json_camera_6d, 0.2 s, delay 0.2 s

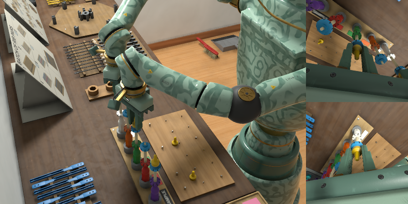R -109 -31 1144, 0 75 66, 30 -63 72, 21. L -52 61 1041, 0 75 66, -67 -49 56, 21. Base. Camera 1706, 0 -75 -66
{"right": {"position": [-0.109, -0.031, 1.144], "rotation": [-0.955, -0.197, 0.223, 0.297, -0.629, 0.718], "gripper": 0.021}, "left": {"position": [-0.052, 0.061, 1.041], "rotation": [-0.741, 0.447, -0.501, -0.671, -0.489, 0.557], "gripper": 0.021}, "base": [0.000, 0.000, 0.000]}

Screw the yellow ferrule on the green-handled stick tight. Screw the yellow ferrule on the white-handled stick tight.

{"right": {"position": [-0.109, -0.031, 1.144], "rotation": [-0.310, -0.630, 0.713, 0.951, -0.207, 0.231], "gripper": 0.015}, "left": {"position": [-0.052, 0.060, 1.041], "rotation": [-0.976, -0.143, 0.162, 0.216, -0.644, 0.734], "gripper": 0.015}, "base": [0.000, 0.000, 0.000]}
